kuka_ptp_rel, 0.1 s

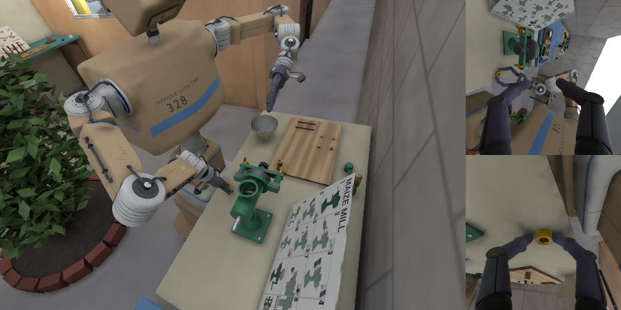R joints 75 22 -123 122 -33 -41 8, 241 -70 16, 15 40 -91, -94 34 0, 32, tips 0 -25 146, 0 24 146. L joints 81 71 -82 130 -26 18 -91, 342 124 325, 16 -91 -38, 26 -34 90, 41, tips 0 29 146, 0 -29 146. Torso joints 512. Base. Camera 656 -426 754, -48 50 -72, 81 58 -14

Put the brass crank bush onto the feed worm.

R: GRIP(24.3)
R: SET_index({index_x 0.0, index_y -0.9, index_z 0.0})
L: PTP_REL {A1 0.01, A2 0.03, A3 0.00, A4 0.05, A5 0.00, A6 -0.02, A7 0.01}
